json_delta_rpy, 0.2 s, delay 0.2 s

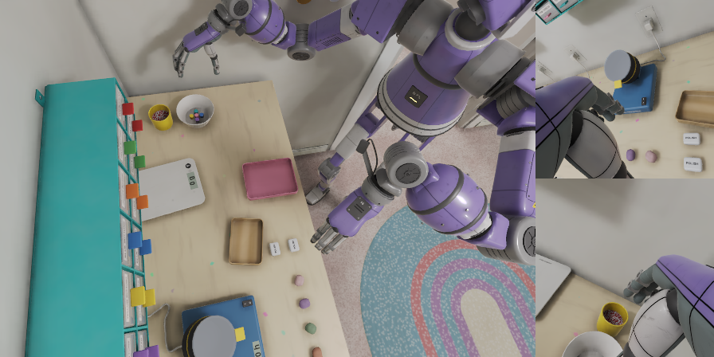R 433 -503 1031, 22 13 -97, 85 -50 13, 91, tips 15 -6 124, 21 100 125, 4 100 125, -12 100 122. L 508 79 1070, 0 0 -100, -100 0 0, 96, tips 15 12 123, 21 -106 124, 4 -106 125, -13 -107 122. Camera 784 68 1747, -33 -24 -91, -71 70 8

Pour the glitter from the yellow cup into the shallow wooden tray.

{"right": {"position": {"x": 14.8, "y": -11.6, "z": -15.4}, "rotation": {"roll": 2.9, "pitch": -2.3, "yaw": -7.5}}, "left": {"position": {"x": -5.7, "y": 26.8, "z": 1.8}}}
